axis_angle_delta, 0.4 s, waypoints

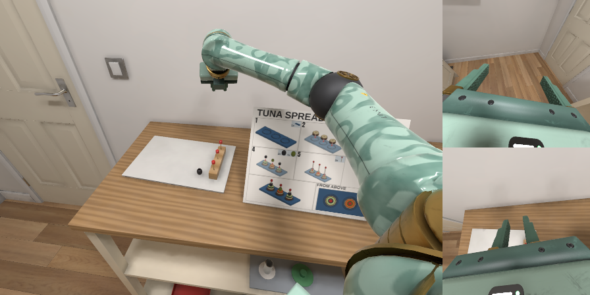R 665 -475 273, 54 -43 -72, -62 -78 1, 28. L 281 574 323, 82 38 -43, 37 -92 -12, 110. Base. Head -38 38. Camera 123 -53 542, 62 -49 -61, -62 -78 0

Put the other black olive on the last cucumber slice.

right position: -5.0 9.6 -7.4; rotation: 0.08 0.03 -1.00 5.6
left position: -0.1 -0.1 0.1; rotation: 0.50 -0.85 0.18 0.1
base: 0.0 0.0 0.0
